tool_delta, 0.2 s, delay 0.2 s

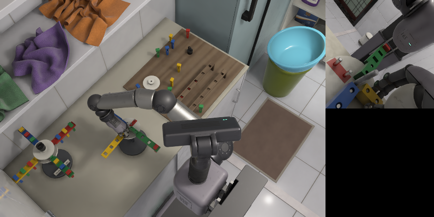R -226 1316 591, 2 100 -3, 79 -4 -61, 12, tips 12 26 105, 20 50 106, 5 51 106, -8 36 47. Base. Camera 2282, -3 88 47, 100 4 0

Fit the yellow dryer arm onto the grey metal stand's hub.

R499500493500500500514t500492500i500510500m500509500r500499504 B500500500
